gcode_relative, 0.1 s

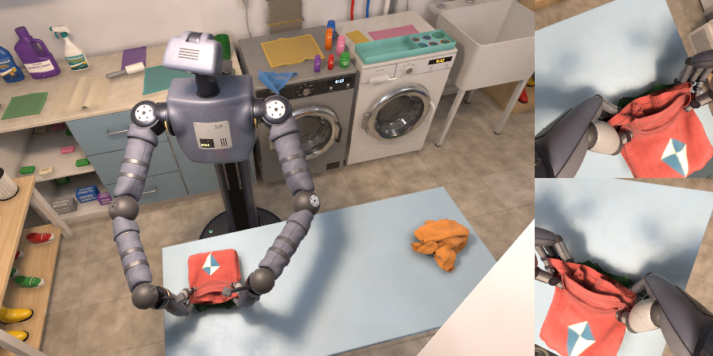R 556 -75 70, -79 33 -52, 59 14 -80, 3, tips 14 39 124, 20 57 126, 3 57 125, -12 50 122, -28 52 109. L 541 59 70, -69 -50 -52, -61 1 80, 0, tips 18 -42 123, 27 -56 126, 5 -55 126, -13 -48 122, -27 -50 110. Base. Camera 1075 245 1237, -66 -5 -75, 0 100 -6

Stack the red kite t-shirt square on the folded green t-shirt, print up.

T1 G91 G1 X0.0 Y-0.8 Z0.5 A0.0 B0.0 C0.0 S0.0
T1 M100 (thumb) -1.3 -15.1 7.0
T1 M100 (index) 1.1 9.1 4.0
T1 M100 (middle) 0.0 4.6 2.1
T1 M100 (ring) 0.0 4.8 0.0
T1 M100 (little) 0.0 4.0 0.0
T2 G91 G1 X-0.5 Y0.0 Z1.7
T2 M100 (thumb) -2.0 14.0 6.0
T2 M100 (index) 1.0 -8.0 2.0
T2 M100 (middle) 0.0 -6.0 1.0
T2 M100 (ring) 0.0 -5.0 0.0
T2 M100 (little) 0.0 -4.0 0.0
